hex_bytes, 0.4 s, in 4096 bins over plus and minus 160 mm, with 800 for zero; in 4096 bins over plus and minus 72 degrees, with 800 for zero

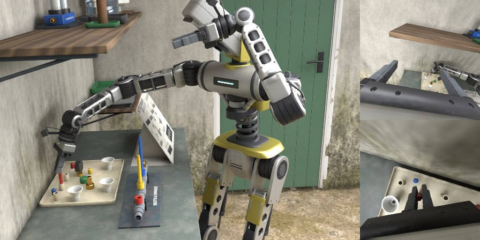R -502 653 1389, -33 92 -21, -53 0 85, 12. L -14 148 1177, -96 28 -3, -2 5 100, 110. Base. Camera 1529, -1 32 95, 100 3 0

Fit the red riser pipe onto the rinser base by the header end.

7E951551E8467F0754FFF800800800800800800000800800800
